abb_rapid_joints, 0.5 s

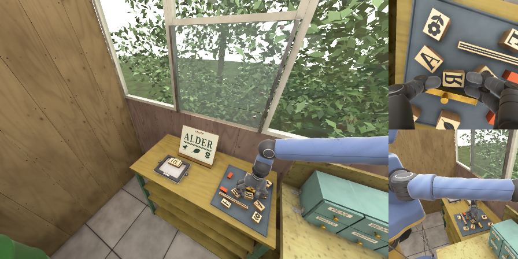R joints 90 50 -116 120 -67 -13 81, 586 -277 888, -1 0 -100, 22 98 -1, 48, tips 0 -36 159, 15 35 161, -15 35 161. Torso joints 831. Camera 144 3 1663, 81 10 -58, 12 -99 0
MoveAbsJ [89.8,49.7,-116.3,120.3,-67.4,-12.9,80.7], vmax, fine, tool0;
g_MoveTo 48.5;
Set_thumb [0.0,-36.0,159.0];
Set_index [15.2,35.0,160.6];
Set_middle [-15.2,35.0,160.6];
Set_torso [831.1];

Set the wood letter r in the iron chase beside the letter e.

MoveAbsJ [88.8,49.6,-116.4,119.8,-66.8,-13.7,80.1], vmax, fine, tool0;
g_MoveTo 48.7;
Set_thumb [0.0,-36.1,159.0];
Set_index [15.2,35.1,160.6];
Set_middle [-15.2,35.1,160.5];
